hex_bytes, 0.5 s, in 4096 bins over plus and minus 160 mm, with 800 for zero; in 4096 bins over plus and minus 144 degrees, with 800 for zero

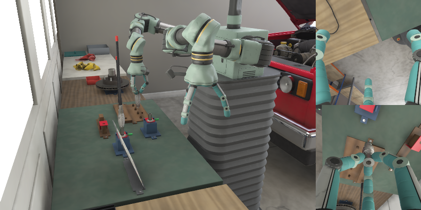R -106 429 1343, -1 100 0, -99 0 -12, 16, tips 0 -16 146, 14 8 147, -14 7 147. L 124 314 774, 0 100 0, -36 0 93, 142, tips 0 82 147, 71 -41 147, -71 -41 147. Base. Camera 617, 0 35 94, 100 0 0

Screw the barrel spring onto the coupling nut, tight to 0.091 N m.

C8B642771803800642FE68008008008008008008008008007FF7EF806800800800000800800800800800800800800800800800800
